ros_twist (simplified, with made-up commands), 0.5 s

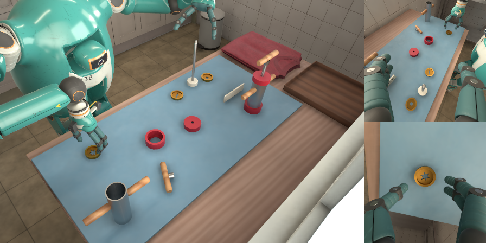R 326 -216 932, 0 -1 -100, 99 16 0, 70, tips 0 -43 145, 12 45 146, -12 45 147. L 404 293 1148, 22 -78 -59, -96 -28 1, 126, tips 0 75 145, 12 -74 147, -12 -74 147. Base. Camera 893 -536 1683, -36 57 -73, 82 57 4

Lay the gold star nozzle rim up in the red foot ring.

right_twist: {linear: {x: -0.003, y: 0.005, z: -0.079}, angular: {x: 0.00, y: 0.00, z: 0.01}}
right_gripper: {position: 0.047}
right_thumb: {thumb_x: 0.000, thumb_y: 0.015, thumb_z: -0.001}
right_index: {index_x: 0.000, index_y: -0.013, index_z: -0.001}
right_middle: {middle_x: 0.000, middle_y: -0.014, middle_z: -0.001}
left_twist: {linear: {x: 0.000, y: 0.000, z: 0.000}, angular: {x: 0.00, y: 0.00, z: 0.00}}
left_gripper: {position: 0.126}
left_thumb: {thumb_x: 0.000, thumb_y: 0.000, thumb_z: 0.000}
left_index: {index_x: 0.000, index_y: 0.000, index_z: 0.000}
left_middle: {middle_x: 0.000, middle_y: 0.000, middle_z: 0.000}
cmd_vel: {linear: {x: 0.000, y: 0.000}, angular: {z: 0.000}}
